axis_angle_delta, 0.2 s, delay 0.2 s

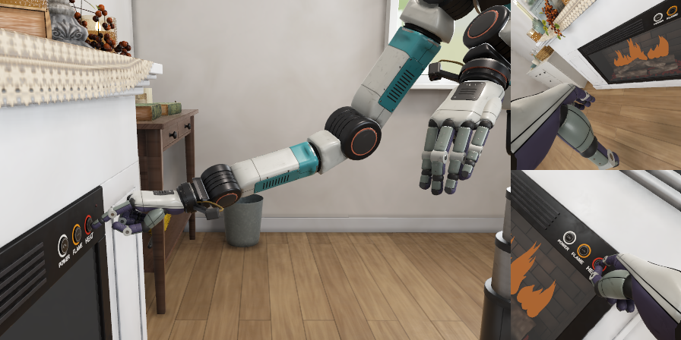R 600 -566 645, 52 -30 -80, 71 -36 60, 0, tips 33 78 94, 29 110 116, 5 29 74, -8 26 68, -19 28 64. L 380 -38 817, 0 0 -100, -100 0 0, 93, tips 15 10 122, 21 -103 119, 4 -105 123, -13 -106 119, -28 -102 98. Camera 995 202 944, -69 -70 -19, -71 70 0

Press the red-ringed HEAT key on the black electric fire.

right position: -1.0 0.5 0.0; rotation: 0.24 0.64 0.73 0.1; thumb: 0.0 0.0 0.0; index: 0.0 0.0 0.0; middle: 0.0 0.0 0.0; ring: 0.0 0.0 0.0; little: 0.1 0.0 0.0
left position: 0.0 0.0 0.0
